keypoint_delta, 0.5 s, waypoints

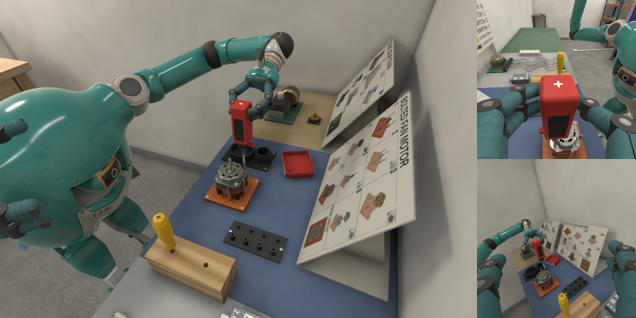R -253 175 205, 82 9 57, 55 16 -82, 126, tips 0 -75 146, 12 74 147, -12 74 147. L -8 321 545, -47 36 -80, -86 2 51, 35, tips 0 28 146, 12 -25 145, -12 -24 145. Base. Camera 1387, -4 66 75, 100 6 0

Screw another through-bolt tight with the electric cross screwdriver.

R501500500 L484497509540503473520504499t500466484i500524492m500523493 B500500500
